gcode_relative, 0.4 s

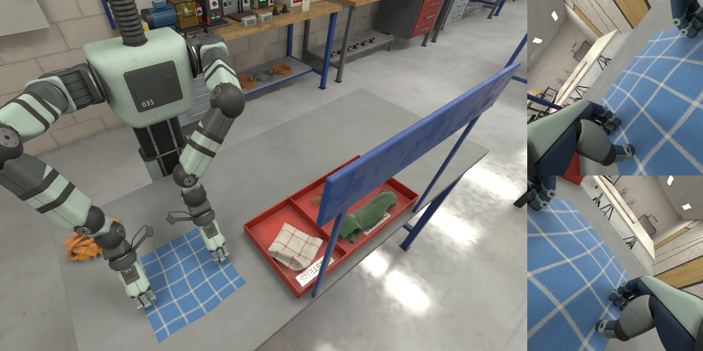R 503 -264 13, 0 -1 -100, 100 -1 0, 34, tips 13 16 105, 18 62 105, 4 63 105, -10 63 102. L 502 -61 13, 1 -1 -100, -100 1 -1, 34, tips 13 -16 105, 18 -63 105, 4 -63 105, -10 -63 102. Base. Camera 922 -155 770, -58 39 -72, 57 82 -1

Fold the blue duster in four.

T1 G91 G1 X-0.1 Y0.3 Z0.4 A0.0 B0.0 C0.0 S19.0
T1 M100 (thumb) -1.1 8.7 -0.1
T1 M100 (index) 0.5 -9.6 0.0
T1 M100 (middle) -0.4 -8.6 -0.7
T1 M100 (ring) 0.0 -7.5 0.0
T2 G91 G1 X0.8 Y-0.2 Z0.4 A0.0 B0.0 C0.0 S21.5
T2 M100 (thumb) -1.1 -8.6 -0.3
T2 M100 (index) 0.0 7.4 0.0
T2 M100 (middle) 0.0 9.3 -0.5
T2 M100 (ring) 0.0 6.3 0.0
